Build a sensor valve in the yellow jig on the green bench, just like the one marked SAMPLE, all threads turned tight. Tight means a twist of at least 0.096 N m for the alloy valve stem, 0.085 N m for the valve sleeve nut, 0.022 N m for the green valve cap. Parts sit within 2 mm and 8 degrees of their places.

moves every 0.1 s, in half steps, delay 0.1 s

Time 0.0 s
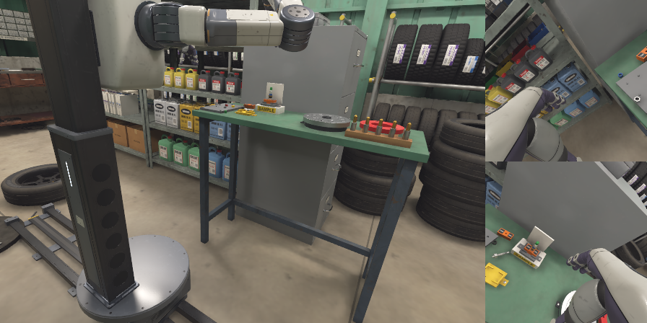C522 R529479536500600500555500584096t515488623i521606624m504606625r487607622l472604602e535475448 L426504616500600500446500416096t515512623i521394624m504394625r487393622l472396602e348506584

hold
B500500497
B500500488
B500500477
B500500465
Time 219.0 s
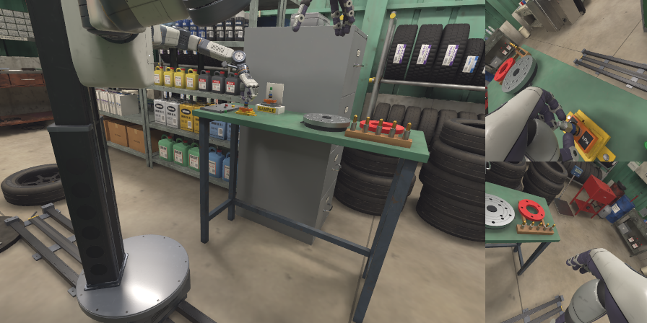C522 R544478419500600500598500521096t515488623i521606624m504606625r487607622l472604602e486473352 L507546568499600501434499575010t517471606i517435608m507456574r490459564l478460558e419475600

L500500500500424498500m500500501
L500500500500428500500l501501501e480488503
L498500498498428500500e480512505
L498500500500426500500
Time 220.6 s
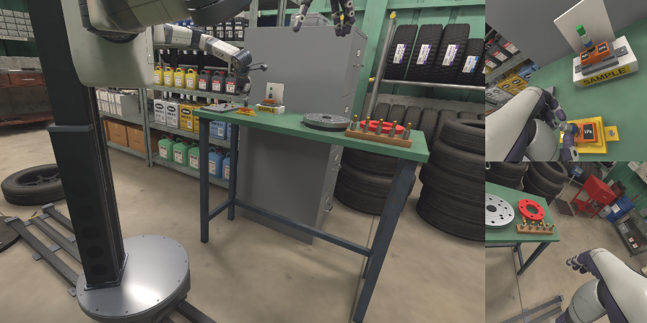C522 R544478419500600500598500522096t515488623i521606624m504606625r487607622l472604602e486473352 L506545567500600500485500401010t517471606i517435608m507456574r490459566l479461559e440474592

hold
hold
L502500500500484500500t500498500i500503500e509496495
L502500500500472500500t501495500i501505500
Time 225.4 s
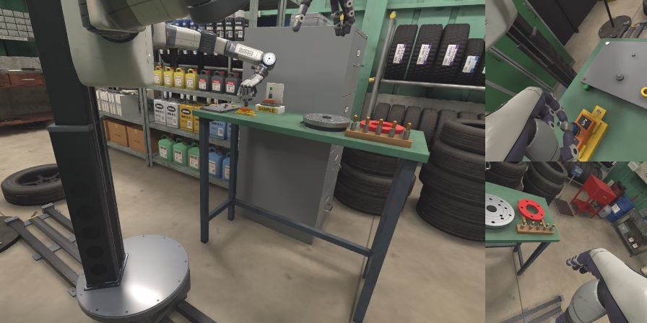C522 R544478419500600500598500521096t515488623i521606624m504606625r487607622l472604602e486472351 L508546567500600500581500559009t518470606i518438608m507455563r490457556l478459551e454478582

L501500504500374500500i500498499m500500506r500500505l500501504
L501500504500374498500m500500506r500500503e401498561
L500498502500372498500m499501505r500500502l500500502
L500498502498374498500m499501504r500500502
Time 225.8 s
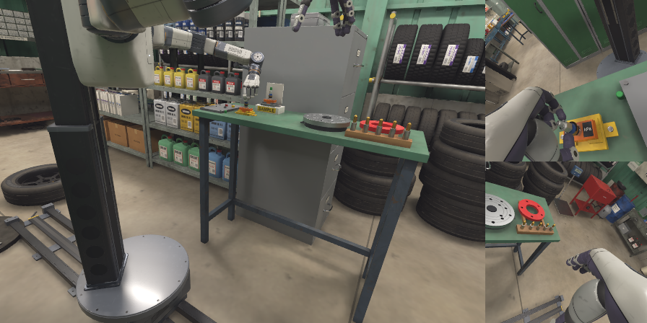C522 R544478419500600500598500521096t515488623i521606624m504606625r487607622l472604602e486473352 L508546567500600501513499599011t517472606i518435608m507456571r490459561l478460555e440479592

L498500502498376498500r500500502e391488543
L498500502498386498500m500500501r500500502l500500502
Re500500502 L498500502500396498500r500500502e424474520
L500500502500406498500r500500502
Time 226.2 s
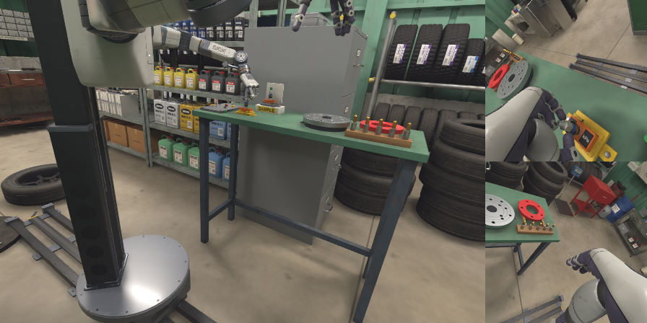C522 R544477419500600500598500521096t515488623i521606624m504606625r487607622l472604602e486473352 L508546568499600500440499580011t517471606i518435607m506457574r490459564l478460558e421477600

L500498500500416498500l501500501
L498498498500424500500r500501501
L498500498500428500500r500501501
L498500500500426500500l500501501e486512504
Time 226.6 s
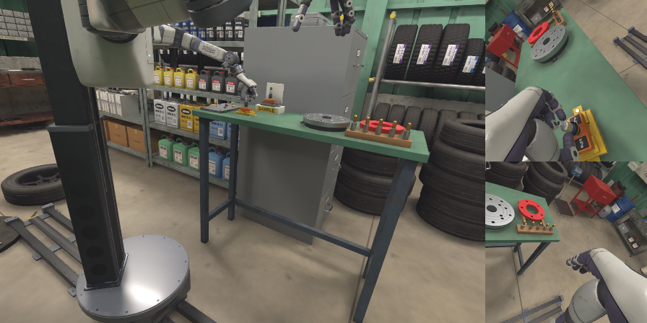C522 R544478419500600500598500521096t515488623i521606624m504606625r487607622l472604602e487473352 L507546568499600500407499538011t517471606i518435607m506457574r490459565l479460559e412473602

L498500500500424500500
L498500502500422500500
L500500502500412498500
L500500502502398498500
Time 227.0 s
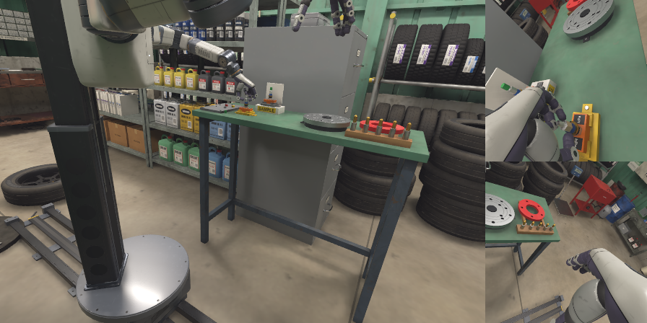C522 R544478419500600500598500521096t515488623i521606624m504606625r487607622l472604602e487473352 L507546568499600499402499482011t517471606i518435607m506457574r490460566l478461560e412475602

L500500500502388500500e578500482
L500498500502380500500
L500500498500374500500
L498500498500372500500e611506457
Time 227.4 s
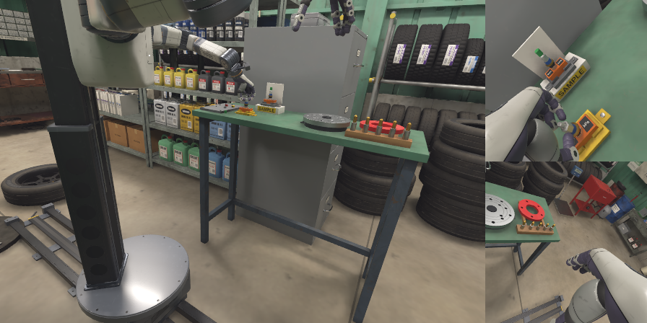C522 R544478419500600500598500521096t515488623i521606624m504606625r487607622l472604602e487473352 L507546568501600499441500420011t517471606i518435607m506457574r490460566l478461560e427476598

L497500496500392502500
L498498498502436502500
L498502498
L498500500500496502500
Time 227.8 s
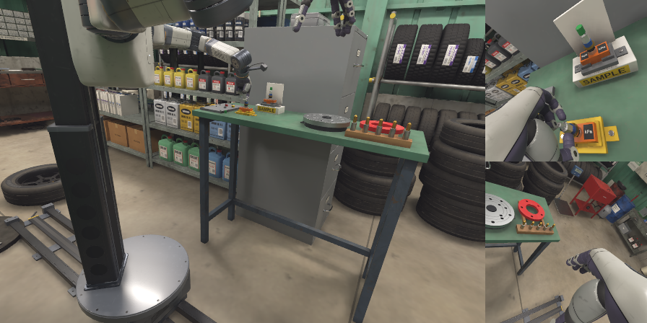C522 R544478419500600500598500522096t515488623i521606624m504606625r487607622l472604602e486473352 L506545568501600500485500401011t517471606i518435607m506457574r490460566l478461560e439477593

hold
L500500500
Lt500496500i500504500
L502500498500490500500t500495500i500505500
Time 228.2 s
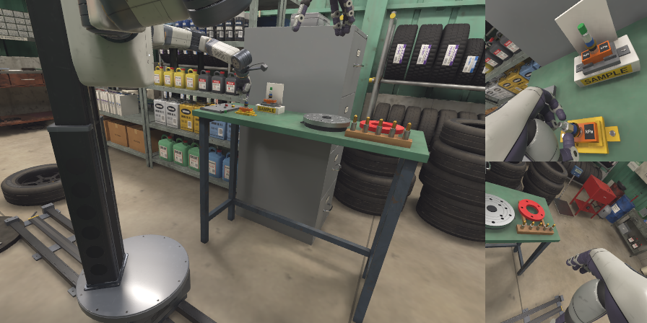C522 R544478419500600500598500521096t515488623i521606624m504606625r487607622l472604602e486473352 L506545568500600500486500401010t517471606i518435608m506457574r490460566l478461560e439477592

L500500498500478500500
L500500498500478500500i500505500
L500502500i500505500
Lt500503500
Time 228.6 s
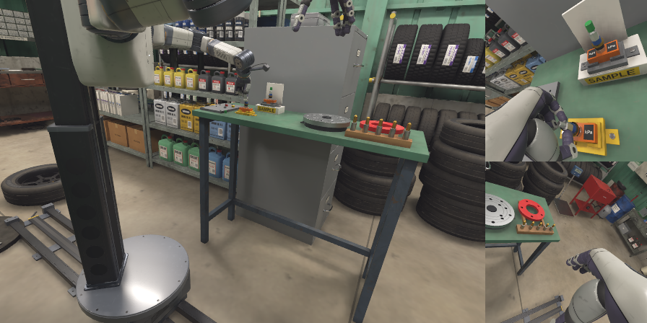C522 R544478419500600500598500521096t515488623i521606624m504606625r487607622l472604602e486473352 L506546567500600500497500400003t517467606i518440608m506457574r490460566l478461560e442478591

L500502500500502500500t501497498i501505497r500500499l501499499
L500502500500514500500t502489494i502510493m500500497r500500497l501500497
L500500500500532500500t502483491i503514490
Re500502500 L502500502500564500500i503514491m500500497r500500497l501500497e455486524
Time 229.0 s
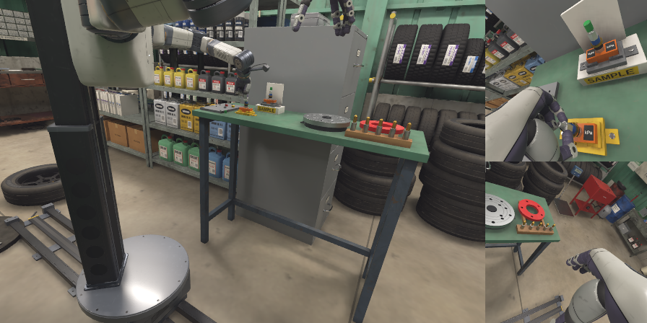C522 R544478419500600500598500521096t515488623i521606624m504606625r487607622l472604602e486473352 L506546568500600500489500401002t518466606i518442607m506457572r490460564l479461558e440477592

L503500504500592500500t501483491i503516490m500500497r500500497l501500497
L502502502500610500500m500500497r500500497
L502502502500612500500i503517490m500500497r500500497l500500498
Re500500502 L502502502500614500500m500500497r500500497l500500498e403494531
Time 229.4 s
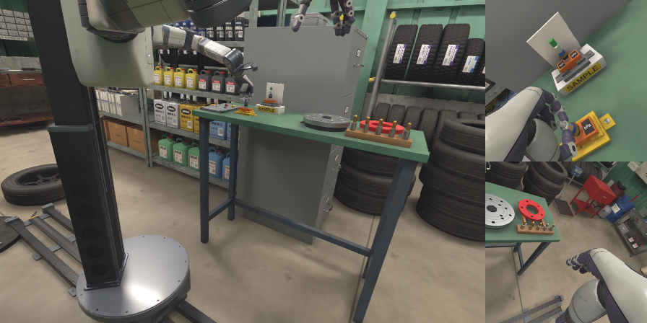C522 R544478419500600500598500521096t515488623i521606624m504606625r487607622l472604602e487473352 L507546568500600500431500428002t518466606i519441608m506457568r490460560l479461555e425476599

L504502501500614500500
L504500499498606500500m500500497r500499498l500499498
Re498500500 L502502500498594500500e457490508
L502502500498584500500
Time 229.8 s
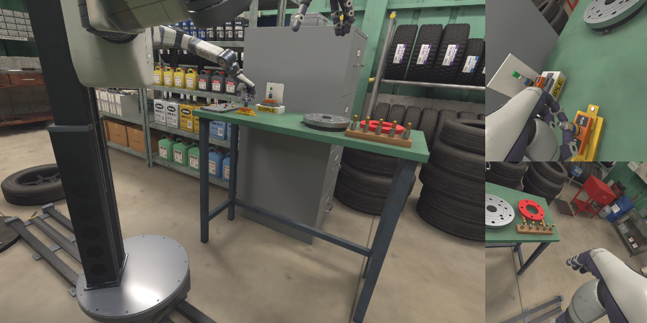C522 R544478419500600500598500521096t515488623i521606624m504606625r487607622l472604602e487473352 L507546568499600500401499488002t518466606i518441608m506456565r491460558l479460552e412474602

L502500500500568498500m500499498r499499499l500499499
L502500498500552498500
L502500498500544500500
L502502500500542500500r500499499l500499499
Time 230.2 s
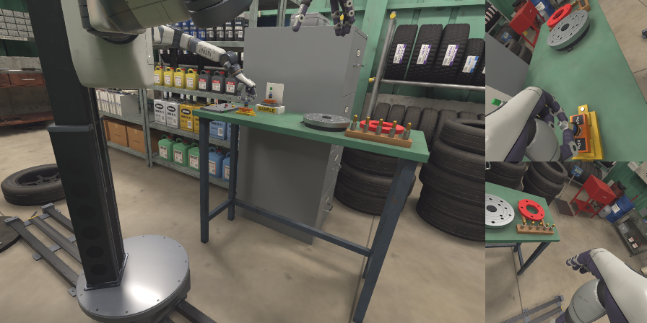C522 R544478419500600500598500521096t515488623i521606624m504606625r487607622l472604602e487473352 L507546568500600500403500526002t519466606i518442608m506456563r490459557l478459551e410474602

L502502500500544500500
L502502498500544500500
L502500498500542500500m500499500r500498499
L502500498500542500500
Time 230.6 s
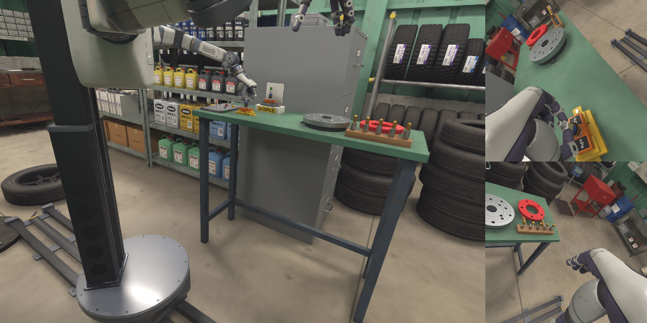C522 R544478419500600500598500521096t515488623i521606624m504606625r487607622l472604602e487473352 L508546568500600500412500548002t519466606i518442608m506455563r490458556l478458551e412474602

L502502498500544500500e522502495
L502502498500544500500
L500500498500542500500
L500500498500542500500
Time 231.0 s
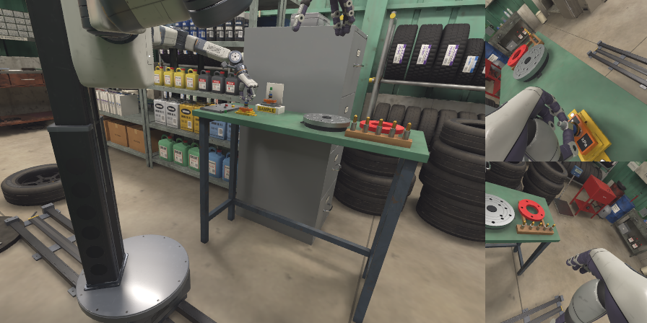C522 R544478419500600500598500521096t515488623i521606624m504606625r487607622l472604602e487473352 L508546568500600500429500570003t519466606i518442608m506455563r490457556l478458551e415475601

L500500498500542500500
L502500498500538500500
L500500498500524500500
hold
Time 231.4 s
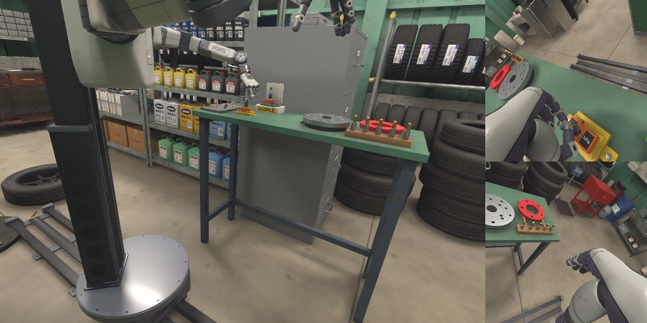C522 R544478419500600500598500521096t515488623i521606624m504606625r487607622l472604602e487473352 L508546568500600500449500586003t519466606i518442608m506455563r490457556l478458551e420477600

hold
L500500500500502500500t499485492i503515490
Lt499493497i501508496
Lt500501500i500499500
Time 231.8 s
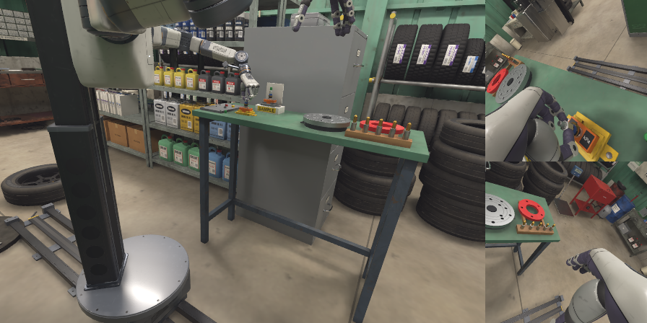C522 R544478419500600500598500521096t515488623i521606624m504606625r487607622l472604602e487473352 L508546568500600500451500587003t519466606i519442608m506455563r490457556l478458551e421477600

Lt500503500i499497500
Lt500505500i499495500
Lt499507501i499492499m500501504r500501502l500501501
Lt499504500i500494499m500501506r500502506l501502505
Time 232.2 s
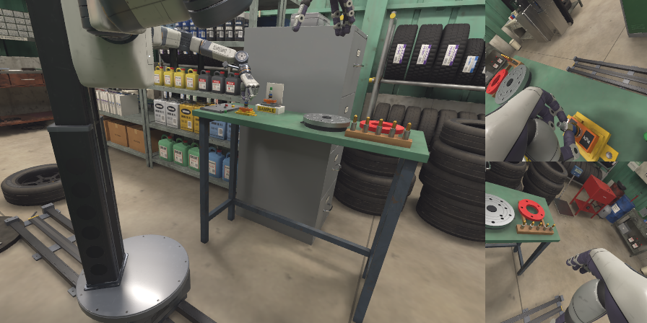C522 R544478419500600500598500521096t515488623i521606624m504606625r487607622l472604602e487473352 L508546567500600500451500587009t519470606i518438608m506455563r490457556l478458551e421477600

Lt499501500i500497500m500500506r500502504l500502504
Lm500500506r500503504l500500505
Lt499499500m500501505r500502504l500501504
Lm500501504l501501504
